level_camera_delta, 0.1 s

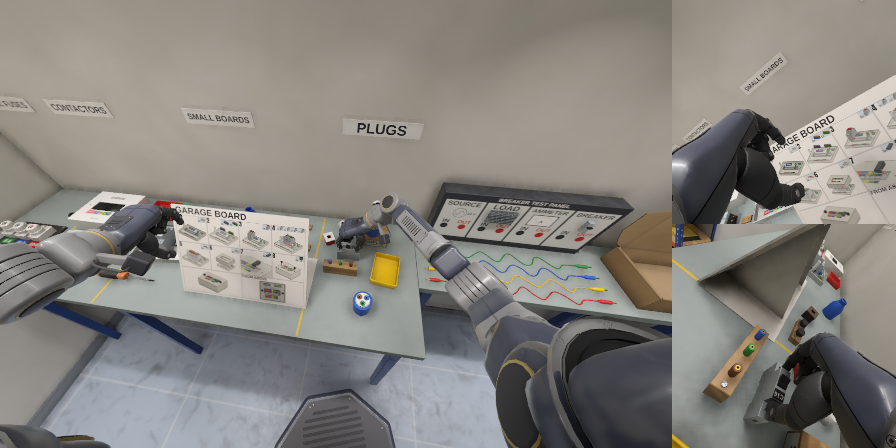R 46 659 485, -6 100 0, -99 -6 9, 26, tips 15 18 124, 15 74 125, 6 43 74, -10 41 65, -22 40 59. L -344 379 307, 0 92 39, 0 39 -92, 38, tips 15 -11 124, 15 -83 126, 7 -44 74, -10 -40 66, -21 -39 59. Base. Camera 726, 0 74 67, 100 0 0

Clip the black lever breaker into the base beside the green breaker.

R500500500500500500484t501512498i502487497m500500497r500500497l501500497 L500500500500500500501t500500500i500500500m500500499r500499500l500500500
